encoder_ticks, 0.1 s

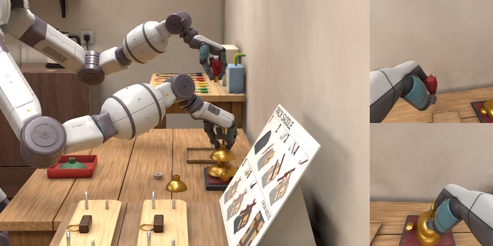R joints 52 29 -27 97 21 -69 62, 827 -192 126, 17 37 -91, 91 -42 0, 5, tips 22 41 153, 24 77 155, 9 55 79. L joints 71 31 -31 95 43 -76 46, 860 142 304, 4 -40 -91, -100 -9 -1, 0, tips 22 -45 152, 24 -74 154, 9 -56 78. Torso joints 466. Base. Camera 492 -1942 590, 12 97 -22, 99 -12 0
2644,2383,1736,3155,2289,1264,2756,5,22,41,153,24,77,155,9,55,79,2854,2401,1690,3134,2538,1182,2575,0,22,-45,152,24,-74,154,9,-56,78,466,0,0,2048

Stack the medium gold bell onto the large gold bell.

2639,2382,1736,3153,2285,1271,2756,0,22,43,153,23,75,155,9,55,79,2854,2402,1690,3135,2538,1182,2575,0,25,-65,144,27,-55,147,9,-56,78,467,0,0,2048
